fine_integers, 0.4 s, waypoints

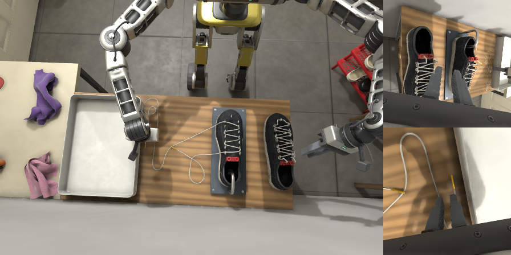R 563 -317 900, 0 0 -100, -2 -100 0, 12. L 609 223 1099, 29 -50 -82, -17 -87 47, 20. Base. Camera 687 -129 1866, -18 -2 -98, -5 100 -1
56324,-31727,90034,31399,-317,56,1248,60860,22335,109877,25859,-1212,4501,1986,0,0,0

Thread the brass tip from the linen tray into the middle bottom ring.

56387,-33322,86010,30870,-320,55,1048,60878,22306,109884,25860,-1211,4496,1986,2,3,1
